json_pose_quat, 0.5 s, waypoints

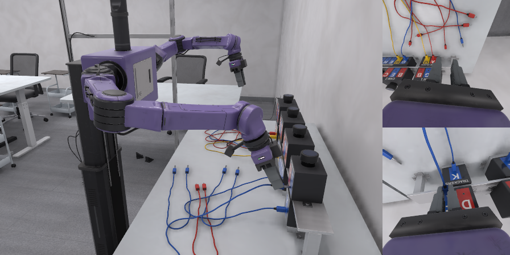R 646 -362 1006, 47 -1 -88, 1 100 -1, 13. L 505 380 1113, 29 -7 -96, 24 97 0, 26. Base. Camera 562 -1085 1446, -20 91 -37, 98 21 -1
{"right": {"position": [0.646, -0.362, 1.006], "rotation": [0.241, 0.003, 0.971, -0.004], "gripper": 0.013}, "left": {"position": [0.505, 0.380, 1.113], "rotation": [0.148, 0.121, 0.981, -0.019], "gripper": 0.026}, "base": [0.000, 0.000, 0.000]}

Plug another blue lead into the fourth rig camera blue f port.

{"right": {"position": [0.662, -0.361, 1.007], "rotation": [0.244, 0.002, 0.970, -0.002], "gripper": 0.000}, "left": {"position": [0.505, 0.381, 1.113]}}
